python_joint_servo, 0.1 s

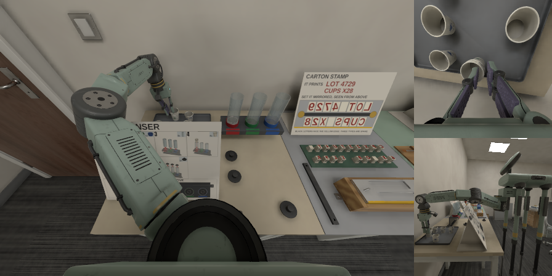R joints -49 108 111 59 -125 -81 -8, 839 205 69, 1 -15 -99, -7 99 -15, 17. Torso joints 609. Base. Head 0 50. Camera 233 0 554, 64 0 -77, 0 -100 0
arm.servo_j([-0.861, 1.881, 1.932, 1.035, -2.178, -1.419, -0.131])
arm.gripper.move(0.017)
torso.move(0.609)
base.move(0.000, 0.000, 0.000)
head.move(0.000, 0.874)

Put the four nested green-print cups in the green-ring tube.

arm.servo_j([-0.863, 1.874, 1.933, 1.040, -2.173, -1.413, -0.133])
